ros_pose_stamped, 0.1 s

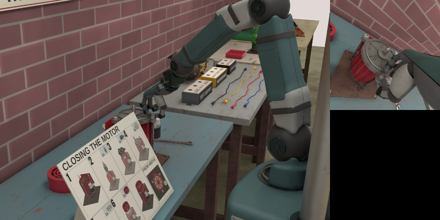R 557 -106 187, 0 -1 -100, 97 -23 0, 8, tips 16 31 106, 21 63 108, 7 45 77. Base. Camera -236 1032 720, 52 -79 -34, -83 -56 2
pose: {position: {x: 0.5567, y: -0.1061, z: 0.1871}, orientation: {x: 0.784, y: 0.620, z: -0.002, w: 0.002}}
gripper: {position: 0.0083}
thumb: {thumb_x: 0.0155, thumb_y: 0.0308, thumb_z: 0.1057}
index: {index_x: 0.0207, index_y: 0.0633, index_z: 0.1081}
middle: {middle_x: 0.0068, middle_y: 0.0449, middle_z: 0.0771}
base: {forward: 0.0000, left: 0.0000, turn_left: 0.000}

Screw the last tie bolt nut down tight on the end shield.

pose: {position: {x: 0.5569, y: -0.1062, z: 0.1870}, orientation: {x: 0.784, y: 0.621, z: -0.002, w: 0.002}}
gripper: {position: 0.0049}
thumb: {thumb_x: 0.0055, thumb_y: 0.0328, thumb_z: 0.1057}
index: {index_x: 0.0297, index_y: 0.0593, index_z: 0.1081}
middle: {middle_x: 0.0068, middle_y: 0.0448, middle_z: 0.0772}
base: {forward: 0.0001, left: 0.0000, turn_left: 0.000}
